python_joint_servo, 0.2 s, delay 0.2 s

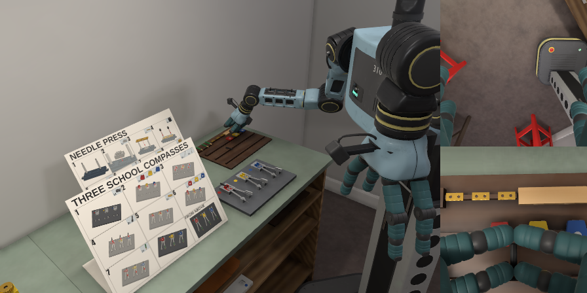R joints -17 28 32 91 19 -63 117, 360 -615 59, 32 -39 -86, -77 -64 1, 0, tips 19 -7 108, 19 7 108, -19 8 109, -19 -8 109. L joints 20 120 -6 105 -59 97 -80, 352 447 468, 0 0 -100, 0 -100 0, 112, tips 19 66 131, 19 -66 131, -19 -66 131, -19 66 131. Torso joints 794. Base. Camera 622 794 814, -12 -85 -51, -98 17 -5
right.servo_j([-0.299, 0.493, 0.550, 1.596, 0.334, -1.097, 2.041])
right.gripper.move(0.000)
right.move_thumb(0.019, -0.007, 0.108)
right.move_index(0.019, 0.007, 0.108)
right.move_middle(-0.019, 0.008, 0.109)
right.move_ring(-0.019, -0.008, 0.109)
left.servo_j([0.345, 2.092, -0.105, 1.829, -1.022, 1.696, -1.398])
left.gripper.move(0.112)
left.move_thumb(0.019, 0.066, 0.131)
left.move_index(0.019, -0.066, 0.131)
left.move_middle(-0.019, -0.066, 0.131)
left.move_ring(-0.019, 0.066, 0.131)
torso.move(0.794)
base.move(0.000, 0.000, 0.000)

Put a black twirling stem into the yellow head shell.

right.servo_j([-0.319, 0.321, 0.375, 1.866, 0.088, -1.242, 2.255])
right.move_thumb(0.019, -0.006, 0.108)
right.move_middle(-0.019, 0.006, 0.108)
right.move_ring(-0.019, -0.006, 0.108)
left.servo_j([0.345, 2.092, -0.104, 1.828, -1.021, 1.697, -1.399])
